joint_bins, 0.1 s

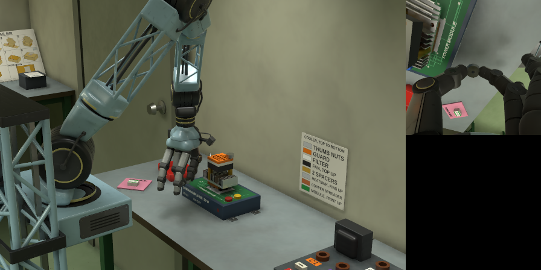R joints 32 35 57 130 -48 40 -139, 524 127 112, 0 0 -100, -94 -33 0, 18, tips 0 -22 175, 30 94 176, 0 19 177, -30 95 176. Torso joints 546. Camera -611 -1433 896, 58 75 -32, 79 -61 0

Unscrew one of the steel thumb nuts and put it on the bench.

119 127 116 133 125 118 139 5 128 128 128 128 128 128 128 128 128 128 128 128 128
